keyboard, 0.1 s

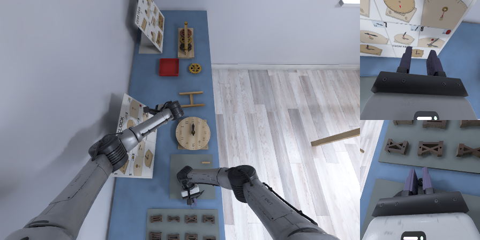R 70 952 -114, 23 56 -80, -96 0 -28, 14. L -149 773 315, -71 69 9, 12 0 99, 36. Base. Head 0 69. Camera 984, 0 93 36, 100 0 0

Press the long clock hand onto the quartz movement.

R> r4 w1 e1 x14
